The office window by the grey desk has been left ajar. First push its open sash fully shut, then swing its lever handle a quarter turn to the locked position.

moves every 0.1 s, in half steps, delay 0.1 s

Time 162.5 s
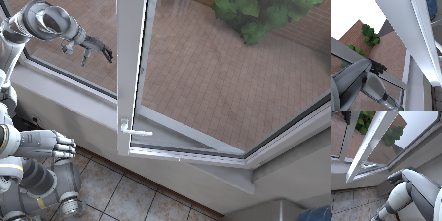C555 R455633300500600500592500538081t513490603i518589604m503590605r489590602l476588586e400648252 L466650395500600500408500462081t513510603i518411604m503411605r489410602l476412586e388650422

hold
R506506505504500496500
R513514513511502491500
R524528520520504482500
R533544527529506475500
R541554532537504469500
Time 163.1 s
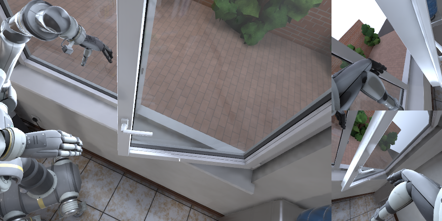C555 R459637304510599511593487535081t513490603i518589604m503590605r489590602l476588586e400652247 L466650396500600500408500462081t513510603i518411604m503411605r489410602l476412586e388650422

R545560535542500466500
R545564535542496464500
R543566534540492464500
R543566530540488464500
R543568528538486466500
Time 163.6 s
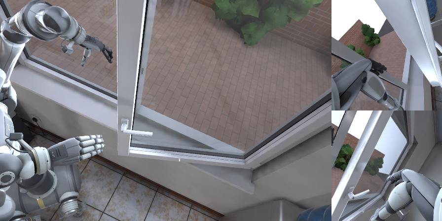C555 R473655315541577550578443524081t513490603i518589604m503590605r489590602l476588586e409680228 L466650396500600500408500462081t513510603i518411604m503411605r489410602l476412586e388650422

R543566528536484465500
R543564528533482467500
R546564527531482469500
R546562525529482469500
R542552522525482474500
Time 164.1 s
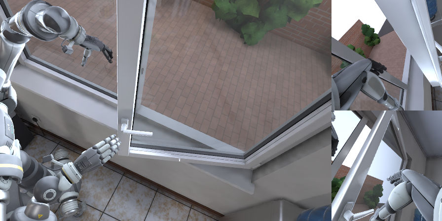C555 R484670323548546575556419514081t513490603i518589604m503590605r489590602l476588586e421707225 L466650395500600500408500462081t513510603i518411604m503411605r489410602l476412586e388650422

R534540517518484480500
R527532513512486483500e512524505
R525530512507486487500
R528530517507486487500
R546542525510478485500
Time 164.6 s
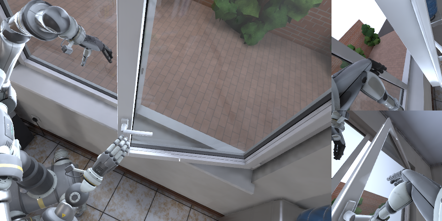C555 R493681328541526587538408509081t513490603i518589604m503590605r489590602l476588586e427723228 L466650395500600500408500462081t513510603i518411604m503411605r489410602l476412586e388650422

R563554536508470481500
R570552543504464482500e570542563
R568546547495464487500e570516565
R558536544489468493500
R547524537488474497500
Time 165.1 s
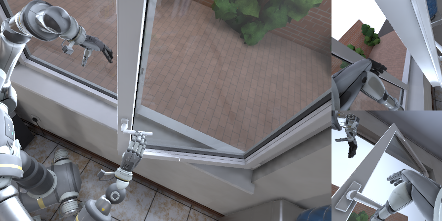C555 R510693340515522596522404518081t513490603i518589604m503590605r489590602l476588586e445732245 L466650396500600500408500462081t513510603i518411604m503411605r489410602l476412586e388650422

R532514523490482499500
R521508514492490499500
R510502505496496500500
hold
R500500500
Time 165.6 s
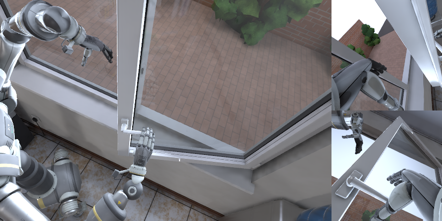C555 R514695344506527596519405526081t513490603i518589604m503590605r489590602l476588586e451730251 L466650396500600500408500462081t513510603i518411604m503411605r489410602l476412586e388650422

hold
hold
Rt515507502i501506498m500503500
Rt540533497i502517491m500513497r499506498l499501499
Rt550558483i503524485m500527490r498518492l497505497
Rt533575466i504526480m500528488r497522488l493510492
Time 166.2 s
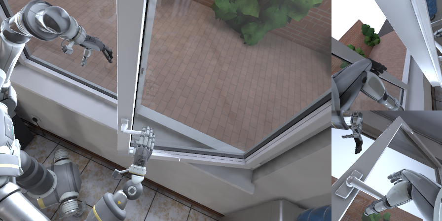C555 R514695344506527596519405526080t539506605i519598600m503598604r489593601l476588586e451730251 L466650395500600500408500462081t513510603i518411604m503411605r489410602l476412586e388650422

Rt501569462m500525484r497523484l492513488
Rt485545473m500513490l493513487
Rt483522487i500502498r499505496l496505495
Rt491507497i500493505m501498501
Rt498501500i498475512m501482510r501490507l500499501
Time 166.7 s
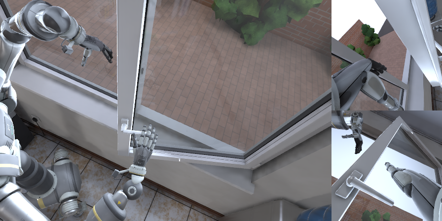C555 R514695344506527596519405526025t551585563i522618584m503627588r486618586l467601574e451730251 L466650395500600500408500462081t513510603i518411604m503411605r489410602l476412586e388650422

Rt501497502i498459507m501461512r502472511l502485508
Rt501497503i498459498m500454504r503457505l505469508
Rt503497502i499474493m500463496r502460497l505462500
Rt504497501l504474495
Rt503498501i500497498m500492496
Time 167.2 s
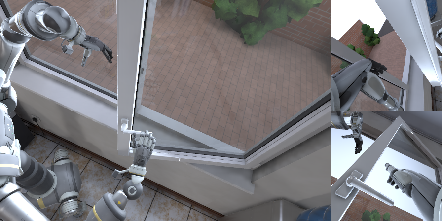C555 R514695344506527596519405526000t552582566i520569589m504575596r489572592l472566581e451730251 L466650395500600500408500462081t513510603i518411604m503411605r489410602l476412586e388650422

Rt502498501r500497498l501495497
R500500502l500497498
R500498518
R502498536
R503502547
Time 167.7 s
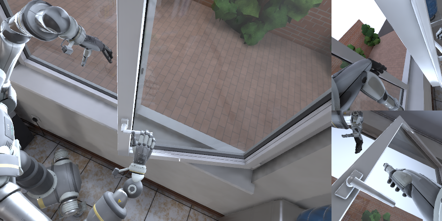C555 R515695348506527596519405525000t554580567i520568588m504570593r489566589l473558577e453730253 L466650395500600500408500462081t513510603i518411604m503411605r489410602l476412586e388650422

R502506544
R501516532
R502526520i500495498m500495498r500495498l500497498
R503532512i500495496m500495496r500495496l500496497
R501532508t499500500i500495496m500495497r500495496
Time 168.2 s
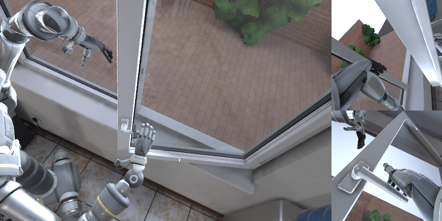C555 R515699355506527596519405525000t554580567i520566587m504568592r489564588l474558576e455732258 L466649395500600500408500462081t513510603i518411604m503411605r489410602l476412586e388650422

R501534506t498501500i500496498m500496498r501496497l500496498
R504534504t497502500i500496498m500496498r501496498l500495498
Rt496502499i500496498m500496498r500496498
R506516501t498500501i499496498m500496497r500496498l499496498
R507514511t501498502i499496498m500496497r500496498
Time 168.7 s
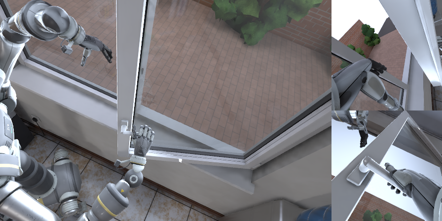C555 R514702356505527596518405526000t551583565i519558582m504561587r489557583l474558575e455734259 L465649395500600500408500462081t513510603i518411604m503411605r489410602l476412586e388650422

R506514521500504500500
R506514537500508500500
R509514553502510500500t502498502i500498499m500498499r500499499
R509514571502510500500m500498499r500499499
R512514582500512500500
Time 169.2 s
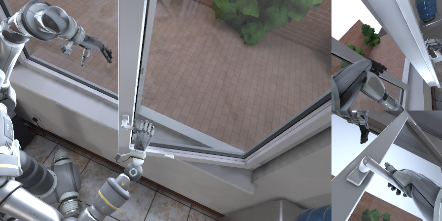C555 R515702364509527596519405525000t553582565i519555581m504557585r490554581l474556574e457735262 L465649395500600500408500462081t513510603i518411604m503411605r489410602l476412586e388650422

R515514588500514498500i500498499m500498499r500499499l500498499
R517514590502514498500m500498499r500499499
R519514590502514498500
R521512589500514498500i500498499m500498499r500499499
R524512587500514498500m500498499r500499499
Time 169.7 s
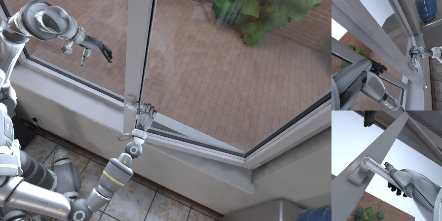C555 R518703390519527594520405523000t554582565i519552579m504554583r490552580l474556574e464737283 L466649395500600500408500462081t513510603i518411604m503411605r489410602l476412586e388650422

R526512585502514498500
R525512577502512498500i500499499m500498499r500499499
R524512567500512500500i500499499m500498499r500499499
R521510552500510500500
R518510540500508498500i500499499m500498499r500499499
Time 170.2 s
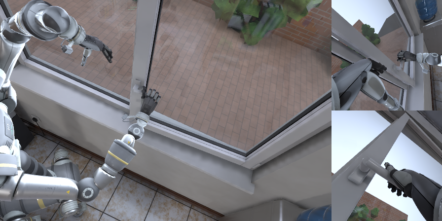C555 R524703409528527592521405521000t554582565i519550578m504551582r490551578l474556574e465736303 L466650396500600500408500462081t513510603i518411604m503411605r489410602l476412586e388650422

R513510527502506498500i500499499m500499499r500499499
R510510519502506500500m500499499
R511510515i500499499m500499498r500499499
R511510515500506500500i500499499r500499499
R510510517m500499498
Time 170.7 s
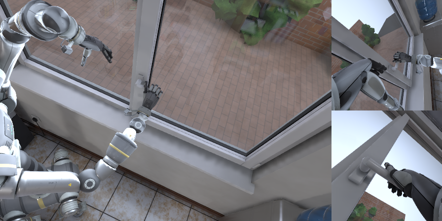C555 R526703415531527591522405521000t554582565i519549577m504550580r490550577l474556574e465736310 L466649395500600500408500462081t513510603i518411604m503411605r489410602l476412586e388650422

R512512517i500499499m500499498r500499499
R512512517i500499499r500499499
R511512515m500499498
R509512509i500499499r500499499
Ri500499499m500499498
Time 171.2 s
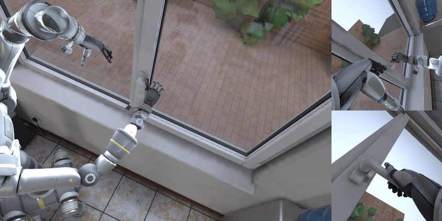C555 R527703418531527591522405520000t554582565i519548575m504548577r490548576l474555573e464735314 L466649395500600500408500462081t513510603i518411604m503411605r489410602l476412586e388650422

Rr500499499
Ri500499499r500499499
Ri500499499m500499498
R507516507502502504500r500499499
R507518509503502508500i500499499
R505524511507502513500i500499499m500499498r500499499
R503530512508502519500
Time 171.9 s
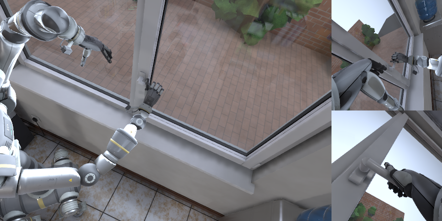C555 R527703418531526592524405519000t554582565i519546574m504547574r490547574l474556573e464736315 L465649395500600500408500462081t513510603i518411604m503411605r489410602l476412586e388650422

R501538512509502527500i500499499r500499499
R497544514513500533500i500499499m500499498
R492546515514500538500
R490546517514502540500i500499499r500499499
R488544517516502540500i500499499m500499498
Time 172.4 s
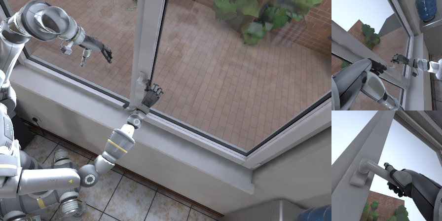C555 R525707419524524594547412510000t554581566i519545572m504546571r489547574l474557573e463741315 L466649395500600500408500462081t513510603i518411604m503411605r489410602l476412586e388650422

R484542519516500538500
R482540520516500538500i500499499r501499499
R480538522518502540500i500499499m500499498
R478536522518502540500
R474532524516502538500i500499498r500499499e471544525
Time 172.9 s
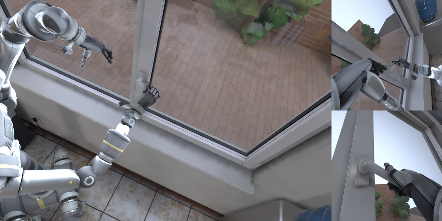C555 R522711421518519596570428501000t554581565i519543571m504545569r490547573l474558573e460748316 L466649395500600500408500462081t513510603i518411604m503411605r489410602l476412586e388650422

R472530523516502538500m500499498e471542527
R469528525516502540500
R467524525516502540500i500499498r500499499
R467522527516502538500m500499498
R465518527516502538500
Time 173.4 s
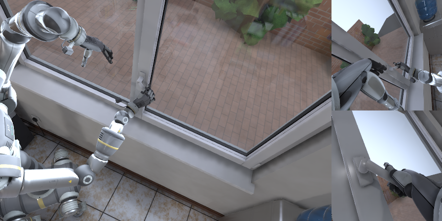C555 R517715423514512598588454493000t555581565i519542569m504544567r490547572l475558573e455755320 L466650395500600500408500462081t513510603i518411604m503411605r489410602l476412586e388650422

R463516527516502540500i500499498r500499499
R461512528518502540500m500500498
R461510528516502540500
R459506528516500538500e475516534
R459502528516500538500e483506526
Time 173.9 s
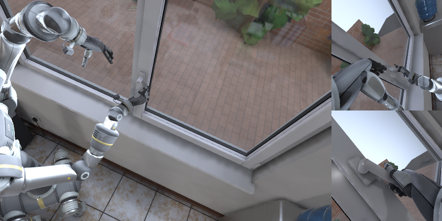C555 R511716425512503599598485489000t555581565i519541567m504543565r490547571l475558573e449761327 L467650395500600500408500462081t513510603i518411604m503411605r489410602l476412586e388650422

R461498528516502538500e488502525
R461496528515502536500e492498523
R463494527513502529500e496494518
R465494525512500523500e499492512
R470494523508500519500l499497500e499492510
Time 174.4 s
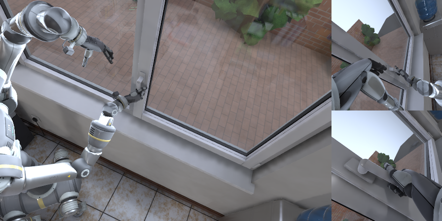C555 R506715427513494599598515488000t555581566i519541567m504543564r490547571l475558573e450759328 L467650395500600500408500462081t513510603i518411604m503411605r489410602l476412586e388650422

R474494522507500515500e499494512
R476494520e497498514
hold
hold
hold
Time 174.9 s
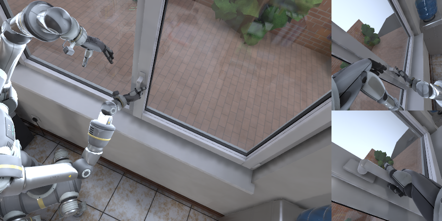C555 R505715428513493599597521489000t555581566i519541567m504543564r490547571l475559574e451758328 L467650395500600500408500462081t513510603i518411604m503411605r489410602l476412586e388650422

R478494522503500506500
R476494524505500511500
R473492526507500513500
R473492528507500513500
R471492527507500511500i500500499
hold
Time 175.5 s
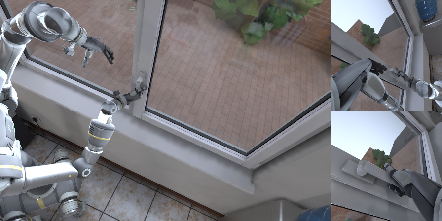C555 R505714428513492599596526489000t554581566i518540567m504543564r490547571l475560574e450758329 L467650394500600500408500462081t513510603i518411604m503411605r489410602l476412586e388650422

hold
R478496520500500496500i500501501m500500502l499494499
R485500513495500485500i500504504m500502506r500500501l500490497
R490502503496502481500i500509511m500510518r500503507l500492498
R494502497496502481500i501517516m500521524r500511514l499498501
R494500497497502490500t500498502i501524517m500527522r500515515l498504505
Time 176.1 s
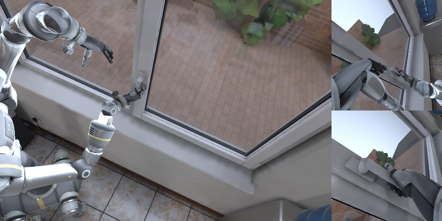C555 R505715428512494599598514489000t554582565i519545574m504547577r490548576l475553572e451758326 L466650396500600500408500462081t513510603i518411604m503411605r489410602l476412586e388650422

Ri501517510m500519512r498515510l498506505
R502498498t501497503i500512505m500510504r498510504
R511498495r499505501l499503501
R521498490498502498500l500501500
R530500483498502496500l500499499
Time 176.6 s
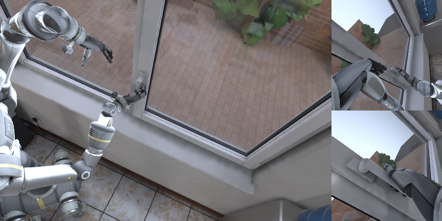C555 R506715427512495599599511489000t553580568i519567588m504570593r489565589l473559577e452759325 L466650395500600500408500462081t513510603i518411604m503411605r489410602l476412586e388650422

R531498473497500494500t500501499l501498499e517486472
R526498464497500492500e518488462
R515496449497500490500t500501499
R502498434495500487500
R494496419493500485500
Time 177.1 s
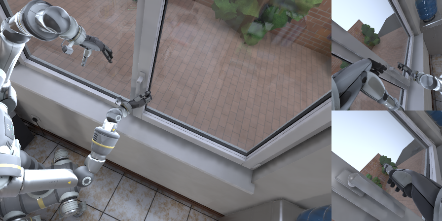C555 R512715416512497599599503488000t554580567i519568588m504571593r489566589l474558577e455757313 L466650396500600500408500462081t513510603i518411604m503411605r489410602l476412586e388650422

R487494412493500485500
R484494418493500485500e503502412
R485494430495498487500
R489496453497498492500
R493496473497500494500
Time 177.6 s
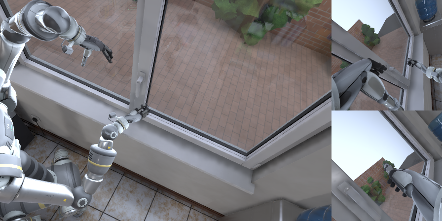C555 R509713395512501599599489488000t554580567i519568588m504571593r489566589l474558577e456758292 L466650395500600500408500462081t513510603i518411604m503411605r489410602l476412586e388650422

R497498490
hold
R500502500
hold
hold
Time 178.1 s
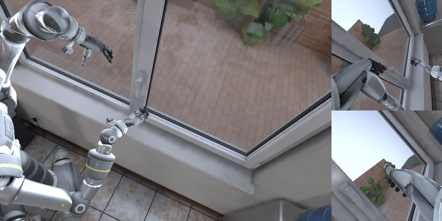C555 R508713393512502599598487488000t554580567i519568588m504571593r489566589l474558577e455758290 L466650395500600500408500462081t513510603i518411604m503411605r489410602l476412586e388650422

hold
hold
hold
hold
hold
